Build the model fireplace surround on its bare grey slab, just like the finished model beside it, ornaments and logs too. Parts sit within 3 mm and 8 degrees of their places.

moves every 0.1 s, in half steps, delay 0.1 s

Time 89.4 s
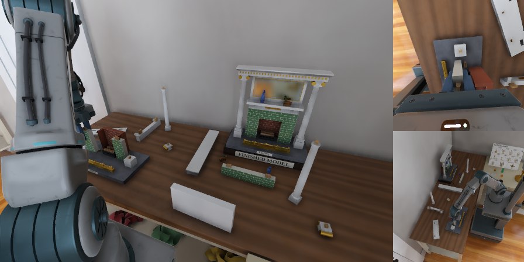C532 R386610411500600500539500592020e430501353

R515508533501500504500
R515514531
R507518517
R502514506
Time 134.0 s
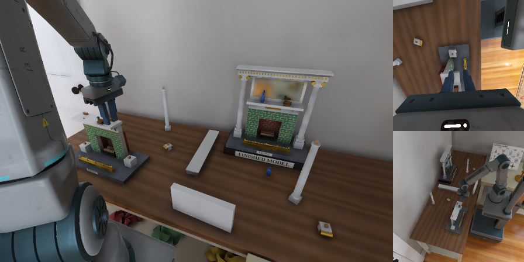C532 R430580387496600501460499409021e444478312

R589528438502502506507
R589530438502500506500
R589530438502500506509
R591530437502500506500
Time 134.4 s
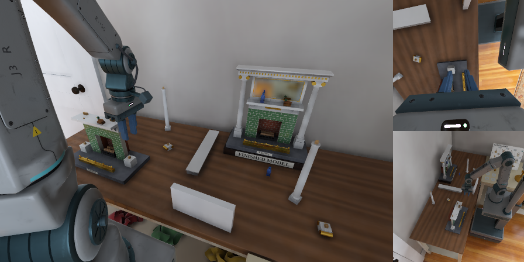C532 R448586374492600503459499409035e449476302

R589530438502500506500
R589530438501500504500
R589530438501502504500
R589530438502502506500
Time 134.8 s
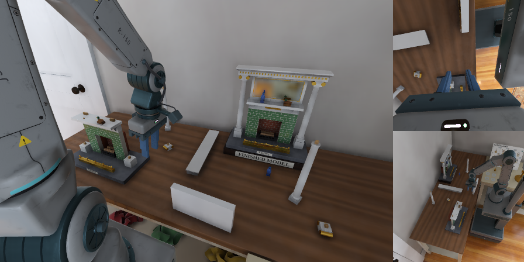C532 R467592362488599505459500409035e452475297

R589530438504500505503
R589530438502500506500
R589530438501500504500
R585532442501500504500
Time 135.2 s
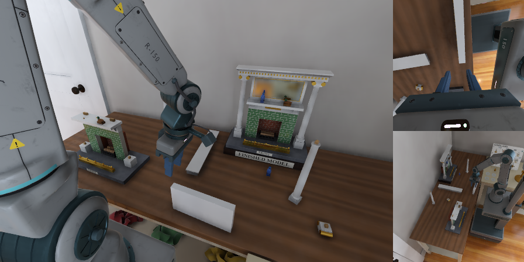C532 R485598349483598507458500409038e455476299

R578530447501500504500
R563526458
R545520471e522510539
R522512485500500500500
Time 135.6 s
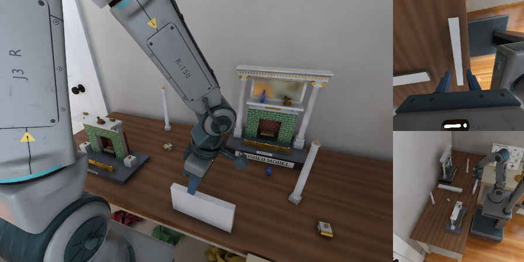C532 R500604339481598509458500409038e462478308

hold
hold
hold
R501524502
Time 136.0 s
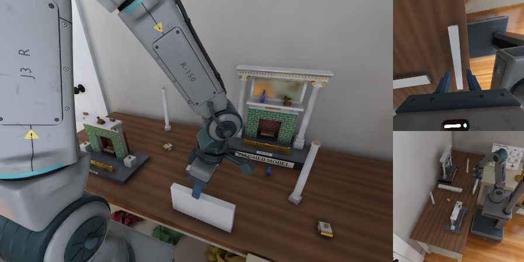C532 R502605338481598509458500409038e463479311

R503548501
R504560500499500498500
R502556499
R499548498
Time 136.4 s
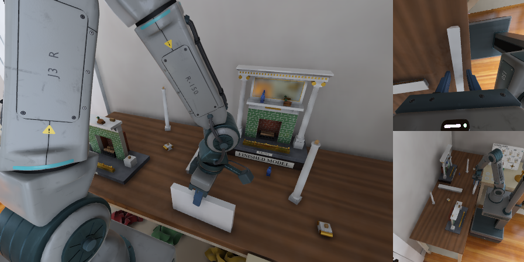C532 R502614338482598509458500409038e468481319

R500538500
R500520500
R500506500
hold
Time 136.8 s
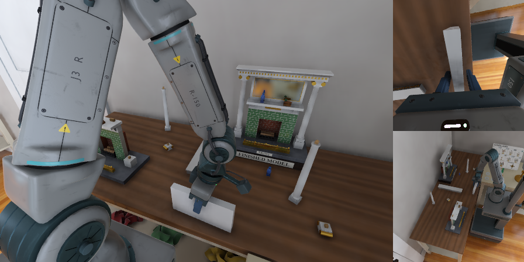C532 R502621338482598509458500409038e474485325

R500500500500500500462
hold
hold
hold
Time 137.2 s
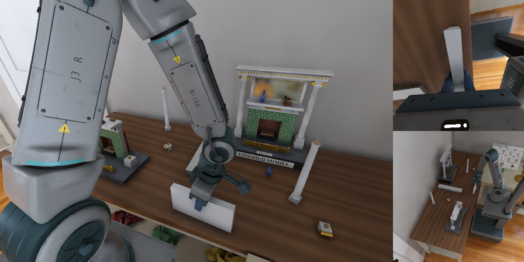C532 R502621338482598509458500409021e474485325

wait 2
R498482501500494500500
R494462502500486500500
R490450508500476500500
R484446513500468500500
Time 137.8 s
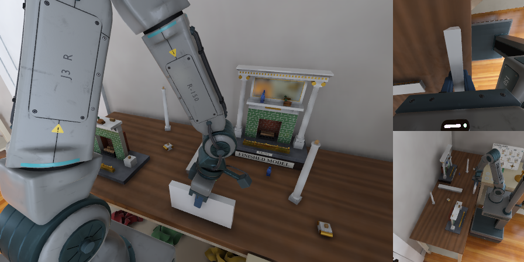C532 R501616339481598508464500407021e471483323

R481446516500462500500
R476446516500462500500
R475448519500460500500
R474448521500460500500
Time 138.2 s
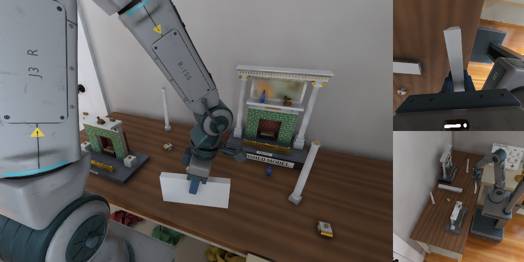C532 R497605342480598502489500401021e463479314

R474448521500460500500
R473448519501462502500
R474448521501462502500
R474448521498460501500
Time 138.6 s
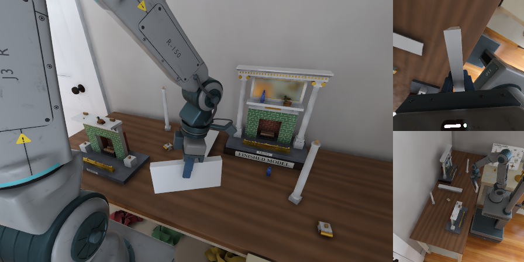C532 R492595346480598497517500401021e458477305

R474448521500460500500
R474450521500460500500
R472450522500460500500
R470452523500460500500
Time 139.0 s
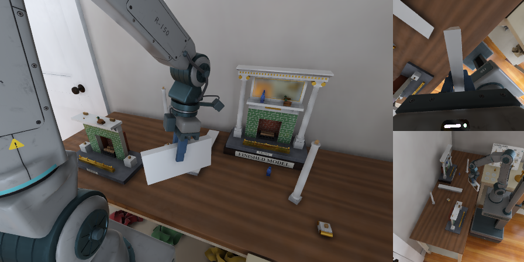C532 R486585350482598491544500410021e455476298

R469454525501462502500
R471454525501462502500
R468456528498460501500
R466458529500460500500
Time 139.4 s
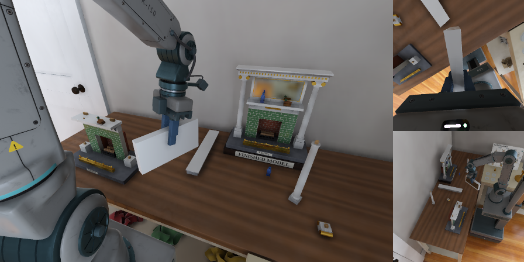C532 R480575355485598487567500426021e453475295

R463462530500460500500
R463466532500462500500
R461470533500462500500
R460472535500460500500
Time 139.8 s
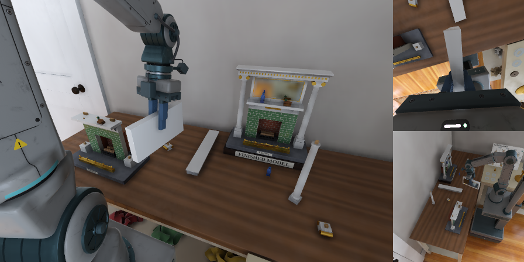C532 R472568361490598483585500448021e452475295

R460476535500460500500
R458480536500460500500
R457486537501462502500
R455488538501462502500
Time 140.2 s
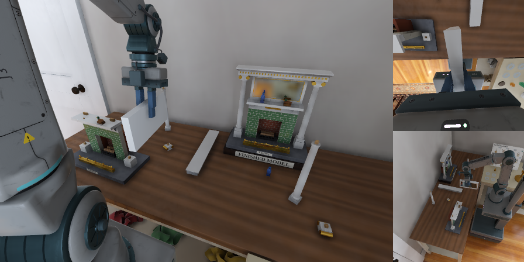C532 R464563369495598481597499475021e451475298

R456492539500460500500
R456496539500460500500
R454500540500460500500
R456500539500462500500
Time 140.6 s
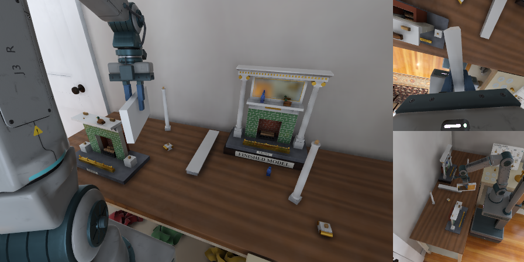C532 R456562376500598480600500499021e449476304

R456500539500462500500
R456500539500460500500
R456500539500460500500
R456500539500460500500
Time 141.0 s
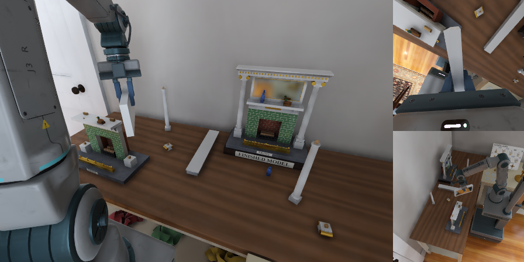C532 R445563385506598481595500530021e447478312

R456502541500462500500
R456502541500460500500
R454502540501460502500
R454502540501460502500
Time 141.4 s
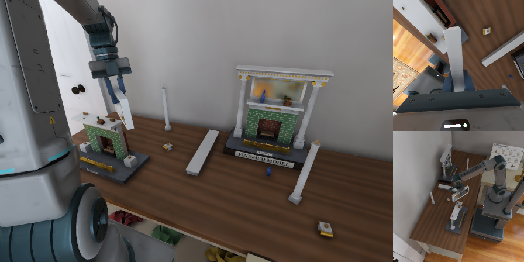C532 R436563393512598483583500556021e444480319

R456502539500462500500
R456502541500462500500e475516534
R454502542500460500500
R454502540500460500500
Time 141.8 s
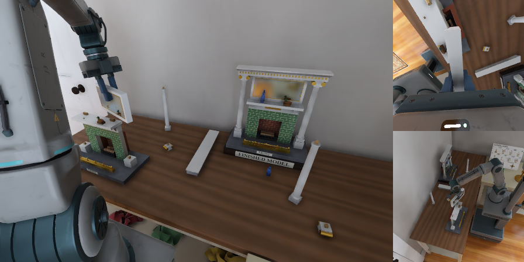C532 R427564401515598487564500576021e440483326

R456504539500462500500
R457504539500466500500
R458502536502476499500
R464502529503488501500
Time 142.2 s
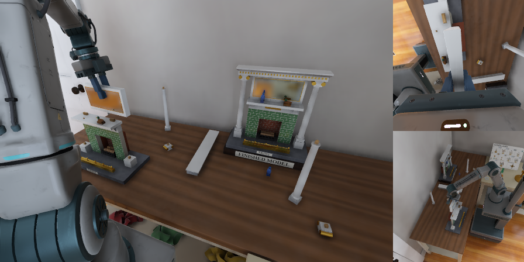C532 R417565409519598491542500591021e436486333

R479500517501496502500
hold
R500498500500500500500
R500498500
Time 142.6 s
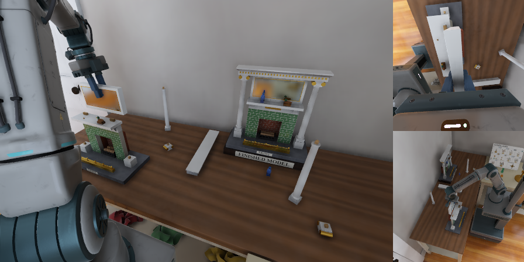C532 R413565413518598492540500592021e434489337

hold
R497498499
R487500490
R474502483503500501500
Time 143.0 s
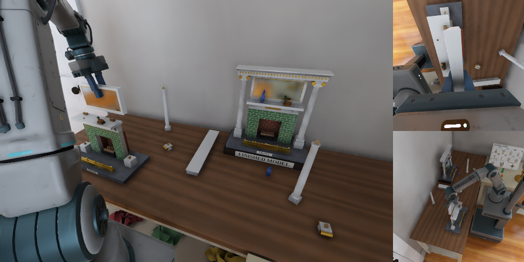C532 R413565413518598492540500592021e433489337

R467504481
R472504483
R480510489
R491514495
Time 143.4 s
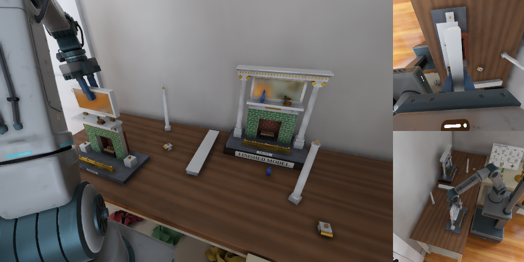C532 R407567409518598493539499592021e432488335

R497512499
R500510500
R501510497
R501510497
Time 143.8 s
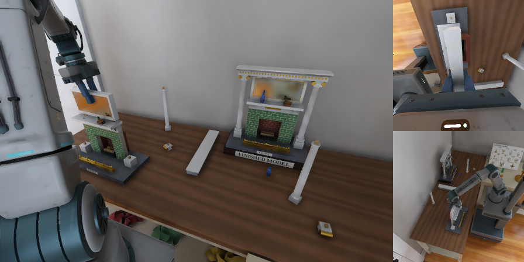C532 R406569409518598493540499592021e431489336

R500510500
R501508502
hold
hold
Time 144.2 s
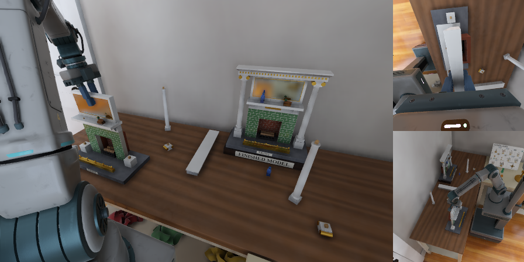C532 R406571409518598493540499592021e431489336

R500504500500500500510
R500504500500500500508
hold
hold
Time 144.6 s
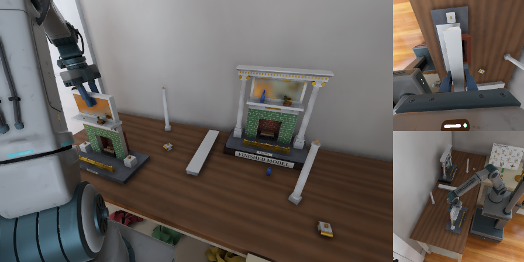C532 R406572409518598493540500592029e431489336

R502496499
R502478499
R502456499
R502432499501502502500
R507422497501504502500
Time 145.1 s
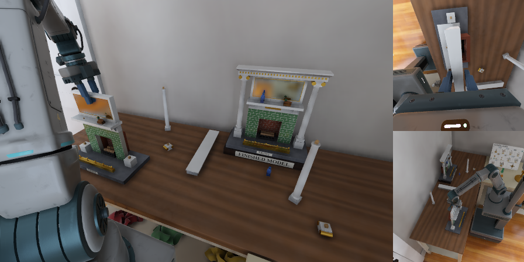C532 R406569409518598493540500592029e432488335

R534434493501510504500
R564456487502518506500
R592480482503524507500
R605494482506526509500
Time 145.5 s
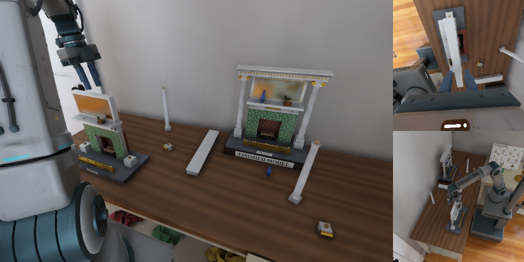C532 R413555407515599493546500589029e436485330

R608500480506526510500
R610498479506526509500
R610500479506528509500
R610500479507528508500
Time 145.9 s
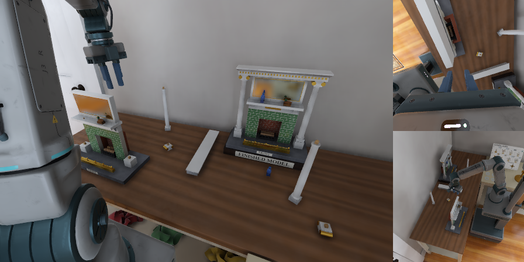C532 R435554404507600495561500579029e444480321

R610500479507528508500
R610500479507528508500
R611502481509526505500
R611504481509526505500
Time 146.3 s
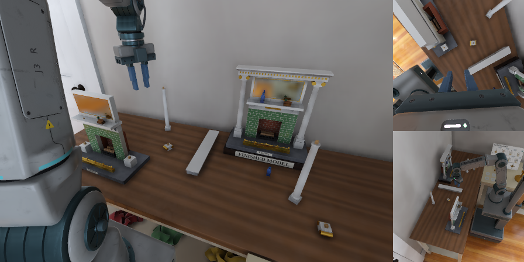C532 R457554400500600499576500565029e450478314

R610510479509526505500
R609516482509528505500
R609522482510528504500
R609528482510528504503
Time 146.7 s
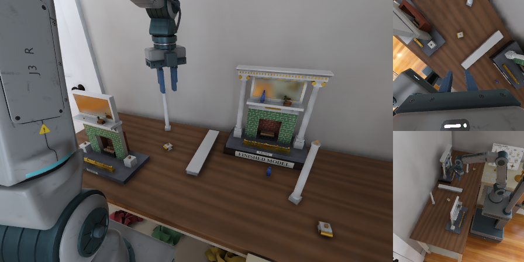C532 R480556396497600506587500549029e454478312

R607534483510528504500
R604540484510526503500
R601544483510526503500
R601550483510528503500
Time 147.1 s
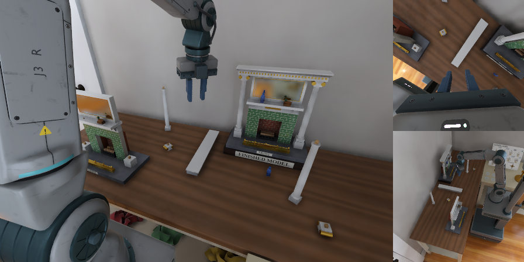C532 R502563393495599514595500532032e459479314

R599556484512528502500e529514536
R595560485511528500500e532518537
R592564487511526500500
R591570485511528500500
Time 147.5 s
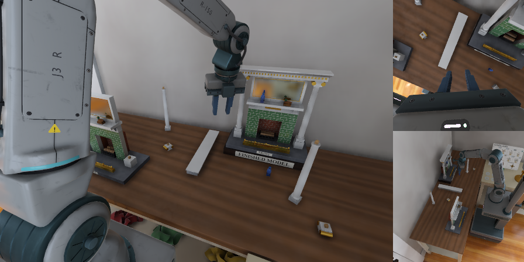C532 R522574390497598522599500512032e466482321

R587574486513528499500
R583574486512528497500
R581576487510526498500
R581580487510526498500
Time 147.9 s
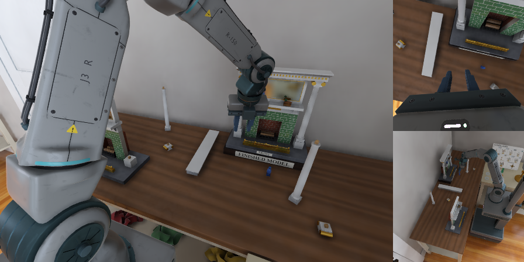C532 R540589387502595530600500493032e476487328

R580584489512528497500
R575586489511528496500
R569582489509524496500
R561576491507520497500
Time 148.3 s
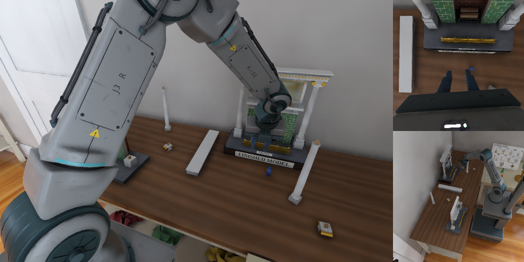C532 R557606385510593535596500474032e490496333

R548560491506512498500
R532544494504506499500e535530507
R516522498
R504508500
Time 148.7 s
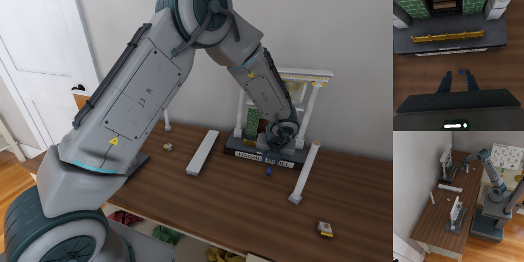C532 R567619383514591538593500464032e501504335

hold
hold
R501520502500502500500
R503540503502506499500
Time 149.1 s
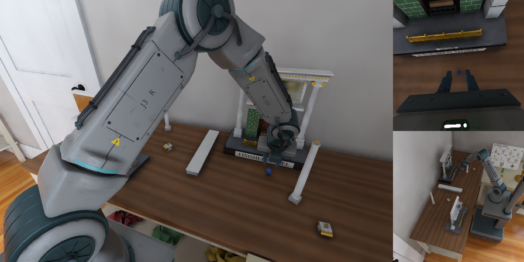C532 R568620383515591538593500464032e502505335

R503552501
R502550499
R499542498
R500532500
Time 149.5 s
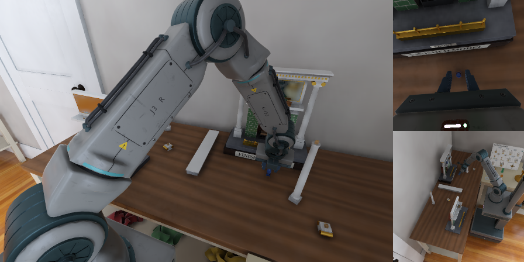C532 R568629383516591538592500461032e507509336

R500516500
R500506500
hold
R500500500500500500468
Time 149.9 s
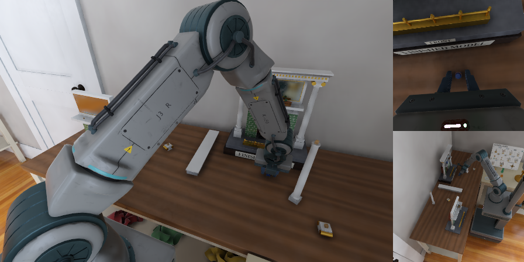C532 R568633383516591538592500461032e509512335

hold
hold
hold
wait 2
R496478500
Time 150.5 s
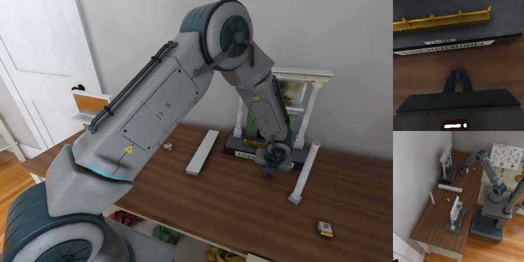C532 R568633383516591538592500461014e509512335

R487456501498498501500
R468434502
R448424506
R434416507
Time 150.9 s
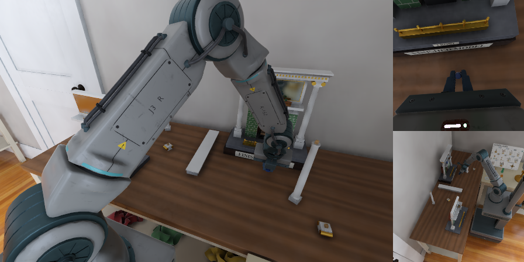C532 R565626383515591538593500462014e504507335

R424414509500502500500
R421414508
R421416508
R421416506
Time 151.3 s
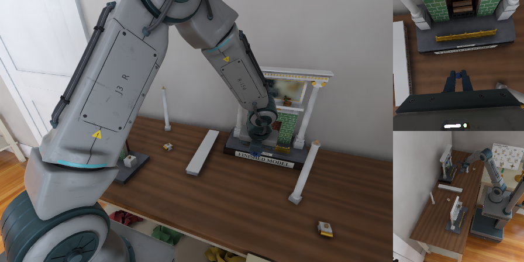C532 R551608385516591538592500461014e487493331

R420418504
R418418501
R414422496
R411428488
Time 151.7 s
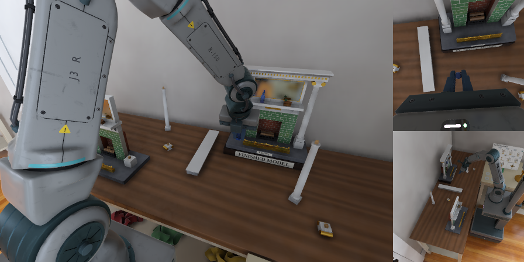C532 R534591385516591538592500462014e469483322

R410434480
R407444468
R406454458
R405466446
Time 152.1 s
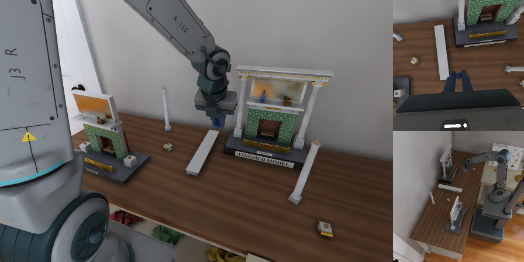C532 R516578381516591538592500462014e457476304

R406478439
R404490437
R400498445
R394500463498502501500
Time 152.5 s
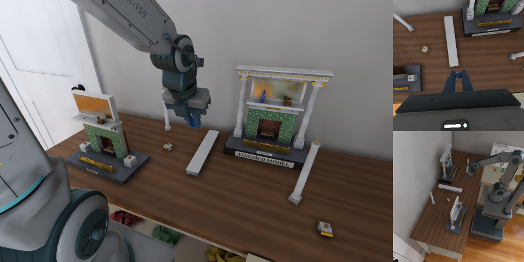C532 R496573369516591538592500462014e451476279

R389500480
R386500501
R386502516501500502500e490504487
R387500530e496498510
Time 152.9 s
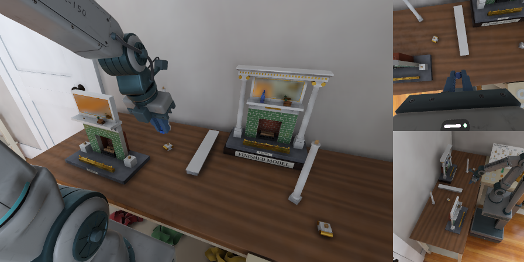C532 R474572364517591537592499461014e444478267

R388500538
R391500546
R394502551
R396502557
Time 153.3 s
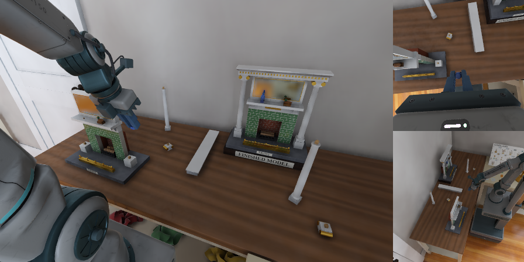C532 R451572371517591538592499461014e443477271

R396500559
R396500559
R399500560
R399500560501502502500
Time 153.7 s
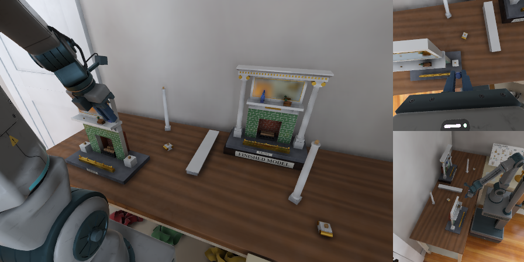C532 R430572382517591537592499461014e443475287

R399500560
R404502556
R412506550
R435512537
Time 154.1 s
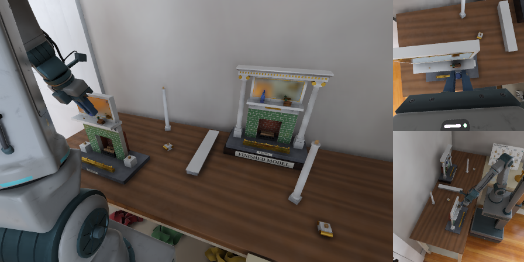C532 R410573394516591537592500460014e445477309

R456518524
R480514510
R494506502
hold
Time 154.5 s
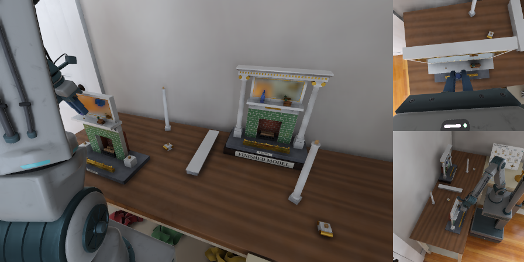C532 R399575399516591537592500460014e443480321

R502500499
R499502503
R486506519499498498500
R474510532
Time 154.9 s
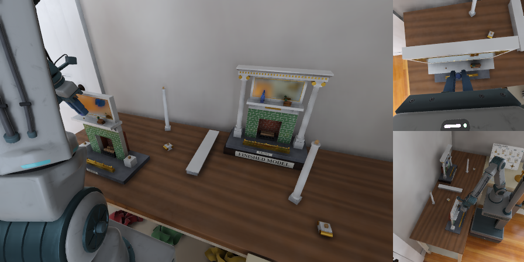C532 R399576399516591537592500460014e443480321

R468518539
R471522535
R481522523
R491522510
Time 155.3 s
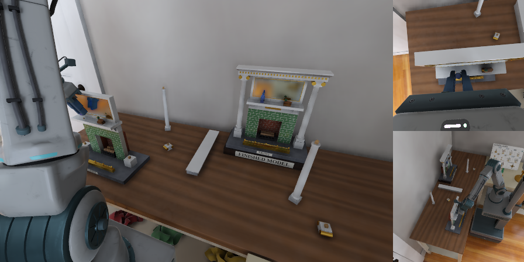C532 R394579406517591537592499460014e441485331

R497518503
R500514500
R500510500
R502506499
